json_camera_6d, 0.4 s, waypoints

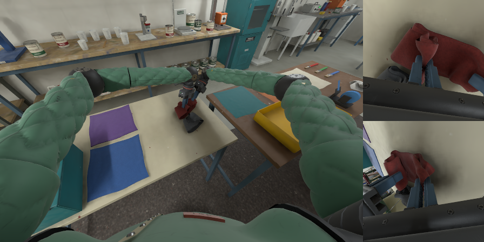R 85 -156 918, -48 87 12, 43 11 90, 5. L 19 -104 858, -16 79 59, 61 -39 69, 8. Base. Head -5 48. Camera 619, 0 -66 -75
{"right": {"position": [0.085, -0.156, 0.918], "rotation": [-0.769, -0.477, 0.425, 0.427, 0.111, 0.898], "gripper": 0.005}, "left": {"position": [0.019, -0.104, 0.858], "rotation": [-0.772, -0.477, 0.421, 0.614, -0.388, 0.687], "gripper": 0.008}, "base": [0.000, 0.000, 0.000], "head": [-0.086, 0.838]}

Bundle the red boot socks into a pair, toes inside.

{"right": {"position": [0.085, -0.156, 0.917], "rotation": [-0.770, -0.477, 0.424, 0.430, 0.105, 0.897], "gripper": 0.000}, "left": {"position": [0.019, -0.102, 0.861], "rotation": [-0.771, -0.479, 0.420, 0.615, -0.387, 0.687], "gripper": 0.031}, "base": [0.000, 0.000, -0.001], "head": [-0.087, 0.841]}
